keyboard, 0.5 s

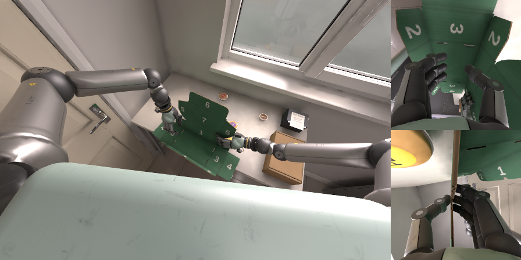R 128 669 321, -85 36 38, -44 -10 -89, 0, tips 0 -17 143, 23 1 145, 0 -2 143, -23 -5 144. L -108 647 370, 21 96 -16, 53 3 85, 34, tips 0 27 145, 23 -25 146, 0 -25 147, -23 -25 147. Base. Head 7 61. Camera 754, 0 88 48, 100 0 0

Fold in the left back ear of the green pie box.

L> a51 f6 w76 k11 q1 l19
